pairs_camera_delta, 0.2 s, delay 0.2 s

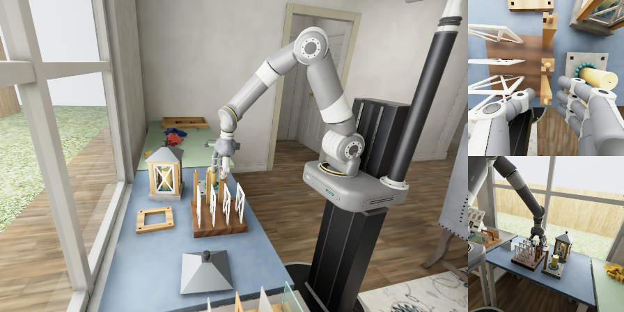R -58 77 1081, -15 91 39, -22 -41 88, 40, tips 0 -33 176, 30 30 178, 0 30 178, -30 31 178. Base. Camera 665, 6 -93 -36

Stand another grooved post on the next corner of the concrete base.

position x=+0 y=+0 z=+0 rotation rx=+0.4 ry=+0.0 rz=+0.1 grip=-25 thumb thumb_x=+0 thumb_y=+14 thumb_z=+0 index index_x=+0 index_y=+0 index_z=+0 middle middle_x=+0 middle_y=-12 middle_z=+0 ring ring_x=+0 ring_y=+0 ring_z=+0 | base forward=+0 left=+0 turn_left=+0.0
